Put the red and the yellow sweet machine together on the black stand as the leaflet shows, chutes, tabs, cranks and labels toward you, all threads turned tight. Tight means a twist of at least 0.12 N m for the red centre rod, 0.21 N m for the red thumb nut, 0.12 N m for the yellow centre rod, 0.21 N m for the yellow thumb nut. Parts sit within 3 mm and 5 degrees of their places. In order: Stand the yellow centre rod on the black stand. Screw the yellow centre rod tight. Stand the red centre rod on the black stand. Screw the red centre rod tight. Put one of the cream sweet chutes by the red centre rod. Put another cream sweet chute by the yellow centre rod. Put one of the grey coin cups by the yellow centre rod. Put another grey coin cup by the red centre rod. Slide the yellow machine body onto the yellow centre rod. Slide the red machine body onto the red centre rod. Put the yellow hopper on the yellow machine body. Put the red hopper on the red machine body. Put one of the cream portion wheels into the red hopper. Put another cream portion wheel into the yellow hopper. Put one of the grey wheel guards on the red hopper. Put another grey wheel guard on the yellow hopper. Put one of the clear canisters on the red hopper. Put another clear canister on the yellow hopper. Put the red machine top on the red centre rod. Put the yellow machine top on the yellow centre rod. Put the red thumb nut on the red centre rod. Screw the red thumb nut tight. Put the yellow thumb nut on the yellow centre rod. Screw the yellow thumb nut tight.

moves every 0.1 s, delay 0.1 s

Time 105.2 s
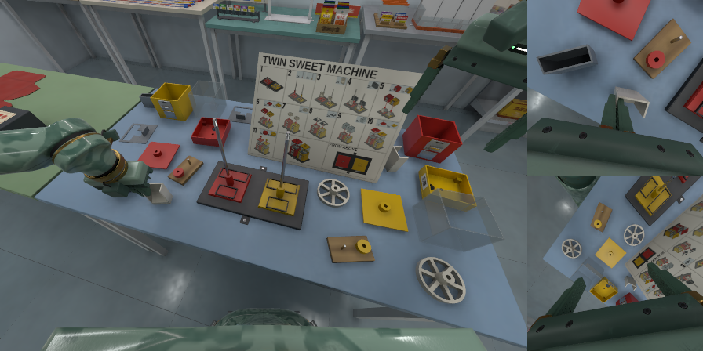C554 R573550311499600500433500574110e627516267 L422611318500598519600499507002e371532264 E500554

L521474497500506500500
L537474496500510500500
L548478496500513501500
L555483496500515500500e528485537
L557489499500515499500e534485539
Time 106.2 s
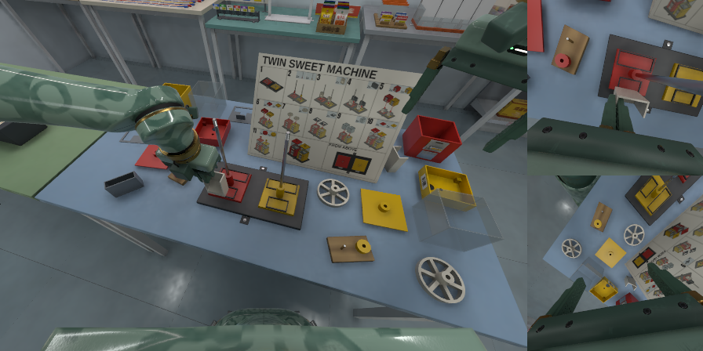C554 R573551311499600500433500574110e627516267 L467600322505598518597500474002e396523292 E500554

L505509503
hold
hold
hold
L499500501
L500501503
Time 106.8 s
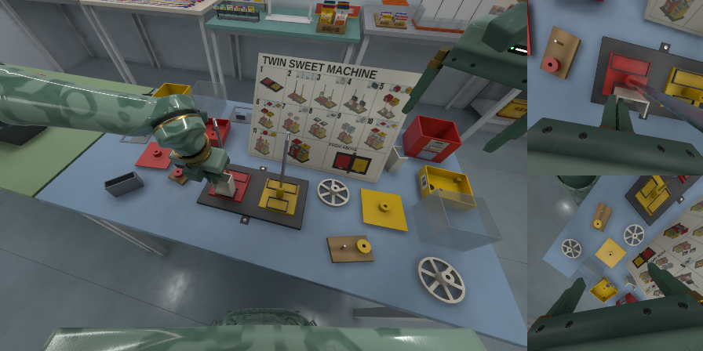C554 R573551311499600500433500574110e627516267 L469603323506598518597499475002e400526295 E500554

L501502504500500499500
L501503502
L500504500
L499504499
L500504500
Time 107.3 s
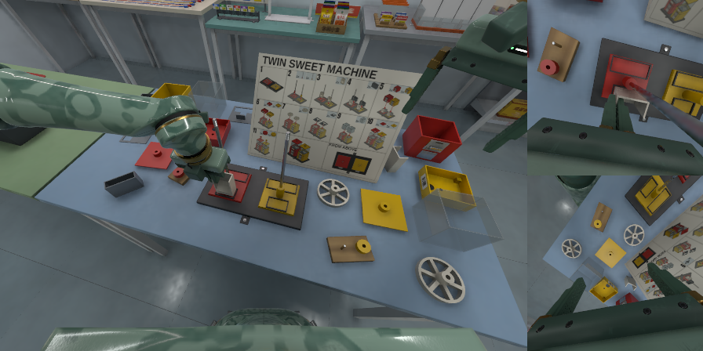C554 R573551311499600500433500574110e627517267 L469605325506598518597498475002e400527295 E500554

L500504500
L500503500
hold
L500499499
hold
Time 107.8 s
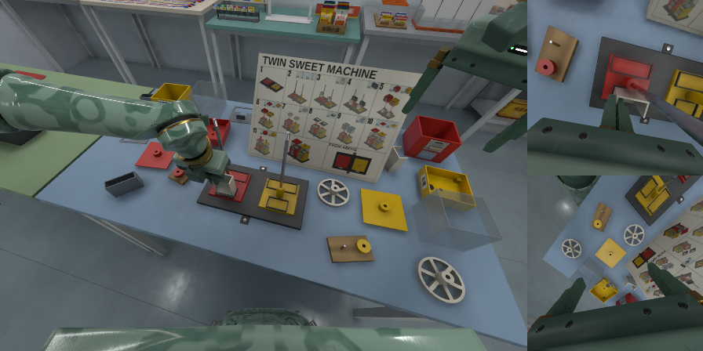C554 R573551311499600500433500574110e627517268 L469606325506598518597498475002e401528296 E500554

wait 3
L500500500
L500500500500500500512
hold
R502501499500503500500 L500495499
R509504499501511499500 L499485499
R518507498502521498495 L497473499
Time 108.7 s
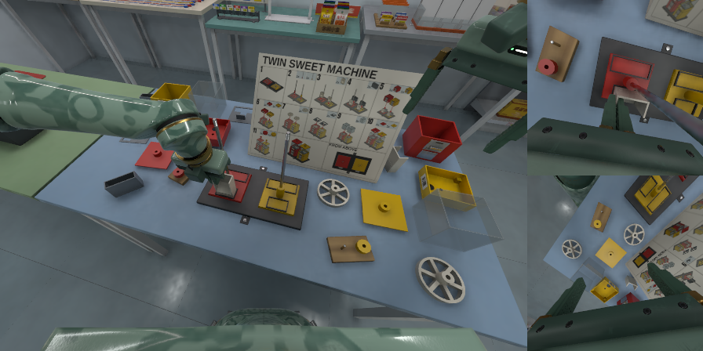C554 R574551311499600500436500577110e628517267 L469605325506598518597498475007e401528295 E500554

R527511497502532497500 L490462496499500501500
R533514496501539496496 L482456493497500501500
R535515495501543495500 L472455490496500501500
R536516495500544494497 L464455488495500502500
R537516495499544494500 L461456486495500502500
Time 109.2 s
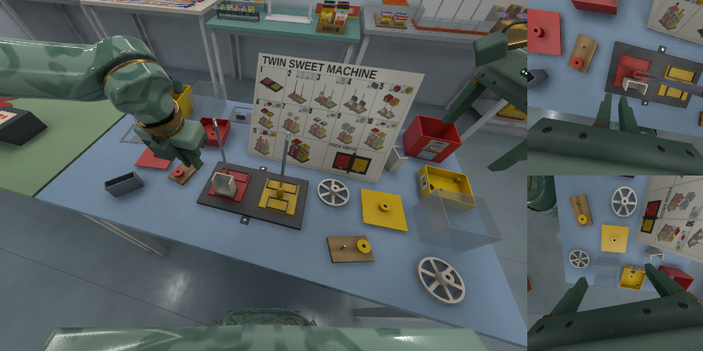C554 R592559310508600500506500600098e634524257 L457581321505599514597499475014e389515284 E500554

R536516496499544494496 L460457486494500502500
R533516497498545494500 L460458486494500502500
R528516500497545495496 L461459487494500502500
R523515504497544496500 L464462488495500502500
R519516508496544496496 L469467489495500502500
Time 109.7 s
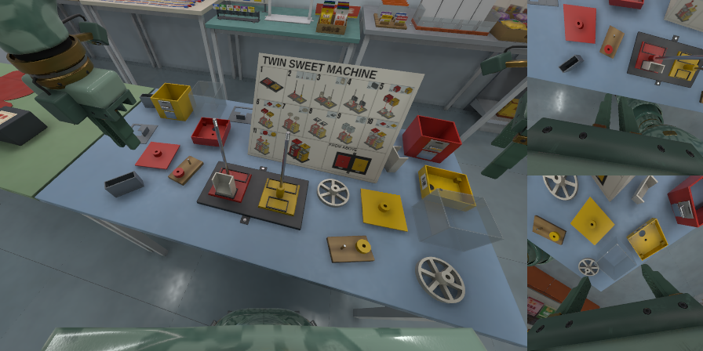C554 R609568310510599486579500561090e636529254 L436558314503600505597498474014e378509266 E500554

R514516511496544497500 L477475491496499502500
R509516515496544498497 L485485495
R504516519496544499500 L492493498498500501500
R499516524496544499496
R495516528496544500500
